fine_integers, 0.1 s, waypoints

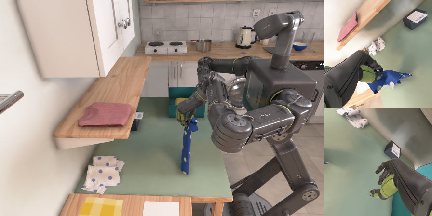R 397 -147 935, 1 0 -100, 100 -3 1, 35, tips 12 8 124, 21 75 126, 5 40 110, -10 39 106, -21 41 97. L 404 89 1082, -1 0 -100, -100 0 1, 0, tips 14 -40 124, 22 -51 126, 2 -50 125, -12 -47 121, -27 -49 109. Base. Camera 463 883 1625, 5 -86 -51, -100 -4 -3
39737,-14667,93488,22460,21864,67,3482,1208,767,12445,2094,7520,12591,511,3978,10987,-1029,3854,10637,-2124,4121,9733,40423,8940,108242,22214,-22123,-108,0,1445,-3974,12414,2203,-5134,12600,154,-5000,12514,-1247,-4706,12133,-2747,-4876,10925,0,0,0

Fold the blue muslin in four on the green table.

39714,-14607,93469,22455,21863,68,3558,1212,756,12443,2091,7526,12589,488,4021,11047,-1022,3870,10655,-2093,4113,9719,43116,8928,106652,22347,-22011,-28,0,2047,-7728,10232,1820,-2785,11451,485,-4059,11910,-1235,-4702,12206,-2753,-4870,10925,-19,-3,-1
